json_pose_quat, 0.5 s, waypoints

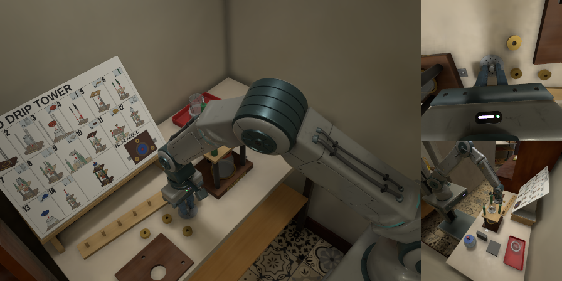R 575 177 25, -1 1 -100, -4 100 1, 18. Camera 88 473 844, 54 -46 -70, -69 -72 -7
{"arm": {"position": [0.575, 0.177, 0.025], "rotation": [0.004, 0.022, -1.000, -0.003], "gripper": 0.018}}

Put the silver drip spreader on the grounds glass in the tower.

{"arm": {"position": [0.575, 0.176, 0.040], "rotation": [0.007, 0.021, -1.000, -0.002], "gripper": 0.000}}
